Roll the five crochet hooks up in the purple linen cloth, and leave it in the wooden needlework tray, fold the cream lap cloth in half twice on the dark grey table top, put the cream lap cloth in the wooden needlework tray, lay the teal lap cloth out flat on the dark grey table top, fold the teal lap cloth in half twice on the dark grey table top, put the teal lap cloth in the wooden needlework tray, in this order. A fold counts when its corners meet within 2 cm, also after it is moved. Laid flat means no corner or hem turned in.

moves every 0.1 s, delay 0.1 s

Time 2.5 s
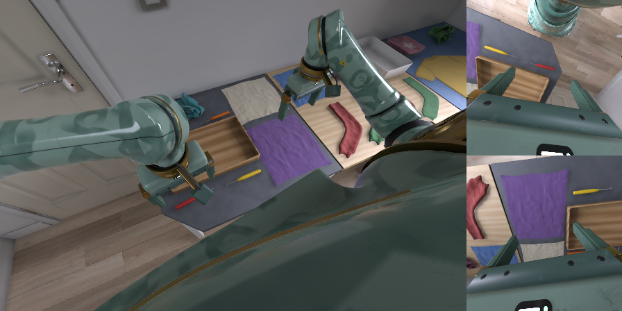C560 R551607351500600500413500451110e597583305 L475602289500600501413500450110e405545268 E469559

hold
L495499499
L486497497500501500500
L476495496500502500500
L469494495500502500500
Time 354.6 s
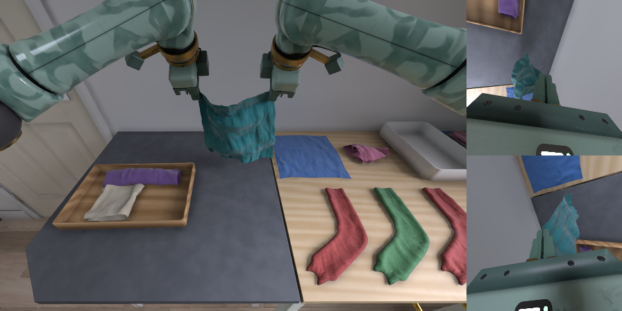C542 R527554362500586551495551414002e586524296 L479552364502586551499449586002e419530301 E500542

R500496500499497497500 L498502499499501502500
L499500499500500501500
hold
hold
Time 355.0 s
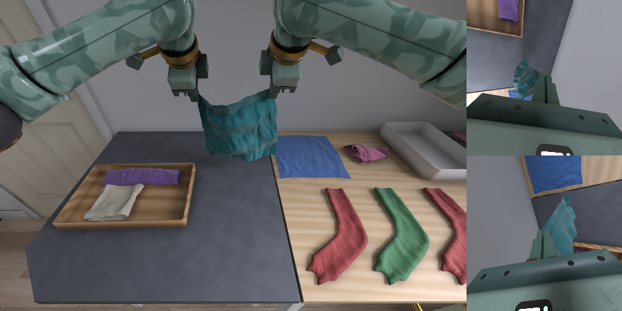C542 R527553362500587550498550414002e584524296 L478553364501586550501450586002e419530301 E500542

hold
hold
hold
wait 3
R501500502 L500500502
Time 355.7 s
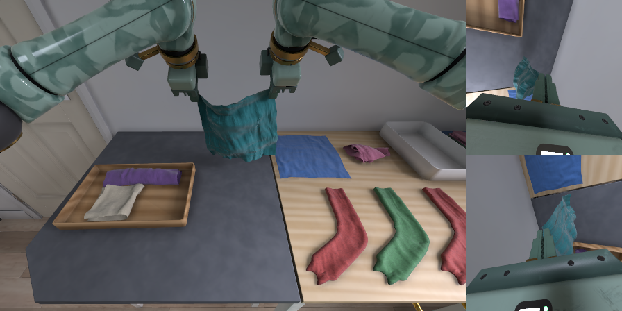C542 R527553362500586550498550414002e585524296 L478553364501586550501450586002e419530301 E500542

R501501504 L500500504
R501501507501500500500 L499501507501500500500
R501501508 L498501508
R501502509501500500500 L498501509502500500500
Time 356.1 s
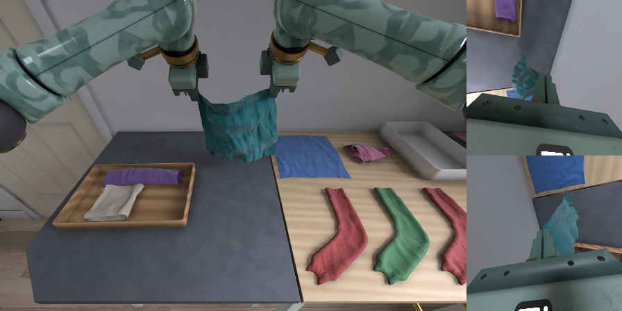C542 R527553365501586551498551414002e584524297 L478553366501586551501449586002e419531302 E500542

R501502509501500500500 L499501509
R501502510502500500500 L499501510
R501502509 L498501510501500500500
R502502509 L498502509502500500500
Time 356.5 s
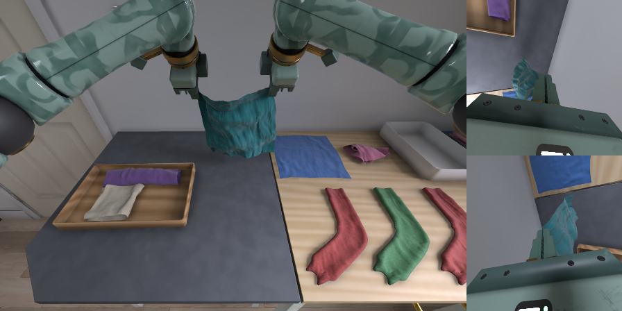C542 R528554369501585552498552415002e582526298 L478554371501585552501448585002e421532302 E500542

R501502509501500499500 L498502509
R501502509502500499500 L498501509502500500500
R501502509502500500500 L499500509
R502501510 L499501509
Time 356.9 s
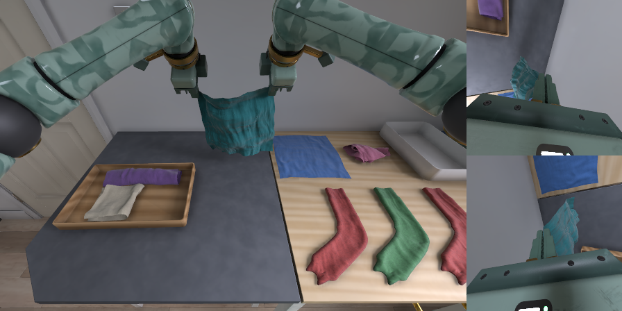C542 R529556374501584554498554416002e581527298 L477555375501584554501446584002e422534302 E500542

R502501510501500500500 L499501510501501500500
R501501509502500500500 L498501510502500500500
R501501508 L498501508502500500500
R501501506 L499501506
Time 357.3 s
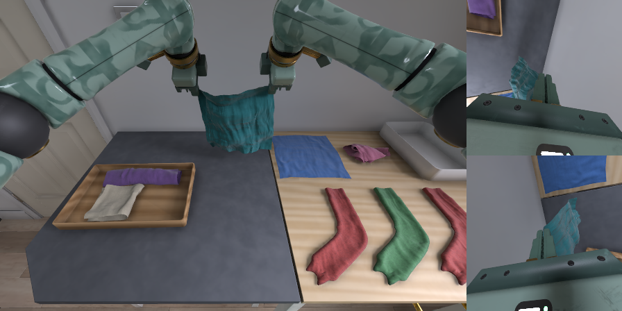C542 R529556378501583555498555417002e579529299 L476556379501583555501445583002e424534303 E500542

R500501505501500500500 L499501505
L500500503501500500500
hold
R501499499
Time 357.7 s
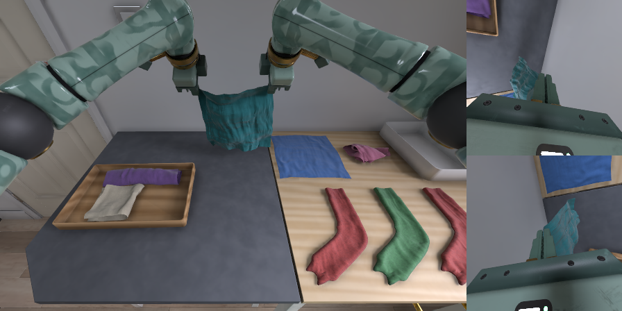C542 R529557380501583556498556417002e578529299 L476556381501583556502444583002e425535303 E500542

hold
hold
hold
hold
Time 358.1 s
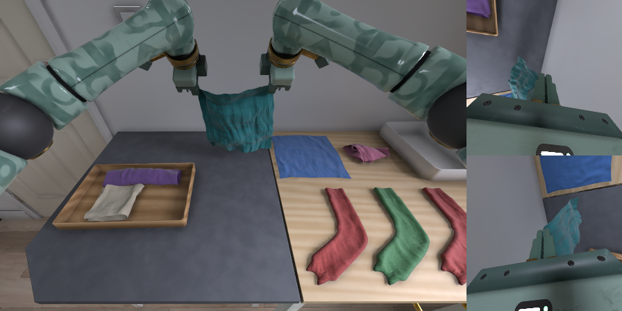C542 R530557380501583556498556417002e578530299 L476556381501583556502444583002e425535303 E500542

hold
hold
R500503498 L499503498
R499507496 L498507496499500500500
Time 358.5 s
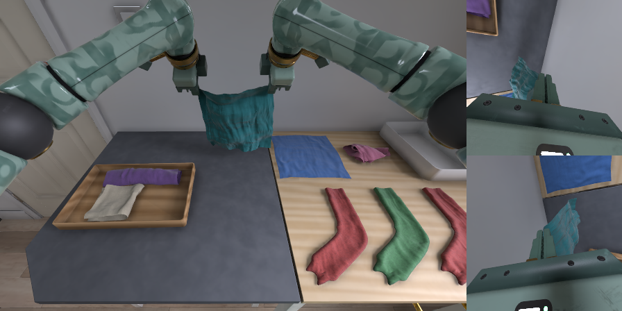C542 R530558380501583556498556417002e578530299 L476557381501583556502444583002e425535303 E500542

R499511494499500500500 L498511494
R499513493 L497513493499500501500
R499515492499500499500 L497515491
R500515491 L498515490499500500500
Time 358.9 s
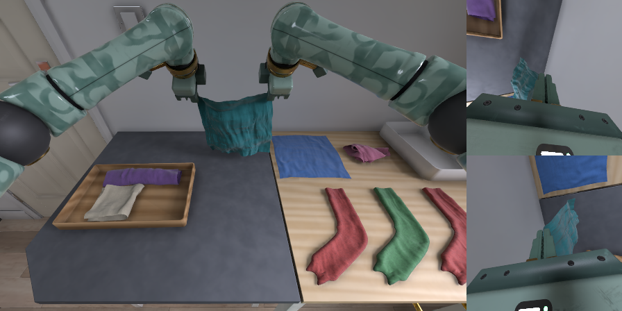C542 R529563378501583555498555417002e579532299 L475562379501584555502445583002e423538303 E500542

R500513489499500500500 L498513489
R500511487 L499511487499500500500
R500510485 L500510485
R500510485499500500500 L500510484499500500500
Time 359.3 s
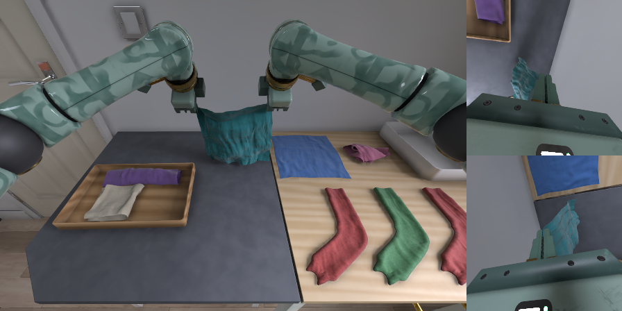C542 R529568373501584554498554416002e583535299 L474567374501584554502446584002e418541302 E500542

R499510485 L500511484
R500510485 L499511485499500500500
R500510485 L500510485
R500510485499500500500 L500510484499500500500
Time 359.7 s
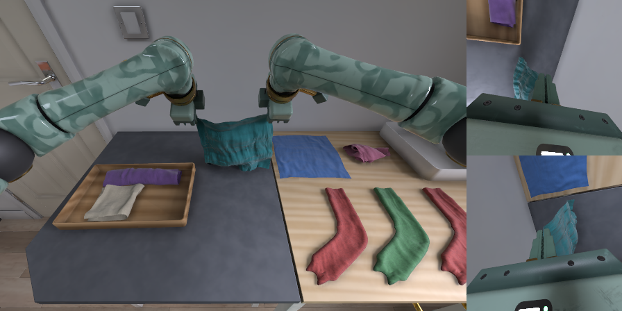C542 R529573366502584554498554416002e587536297 L474572368501584554502446584002e414544301 E500542

R499511484 L500511483
R500511483499500500500 L500512483498500500500
R500512483 L500512482
R500513482499499500500 L500512482
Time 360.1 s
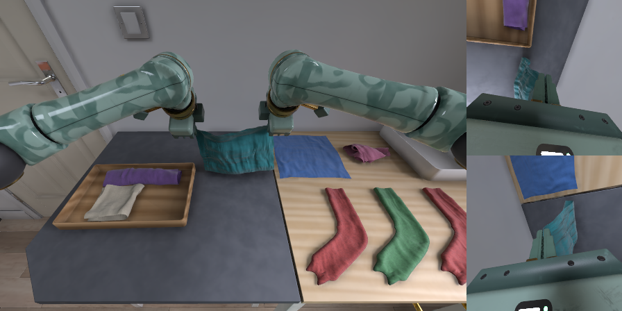C542 R529578359502585553498553415002e590538296 L474577361501585552502448585002e411546299 E500542

R500513482 L499513481499500500500
R500513482498500500500 L500513481
R500513482 L500513482499500500500
R500513482 L500513482498500500500
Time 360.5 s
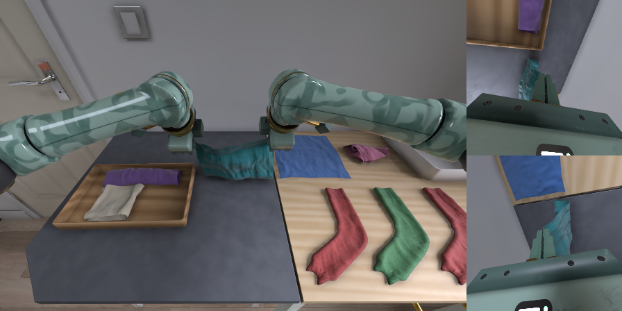C542 R528584352501586551498551414002e593541295 L474583353501586552502448586002e407548297 E500542

R500513481499500500500 L500513481
R500513482 L500513481e496508497
R499513482499500500500 L500513481499500500500e496509497
R499513482498500500500 L500513482498500500500
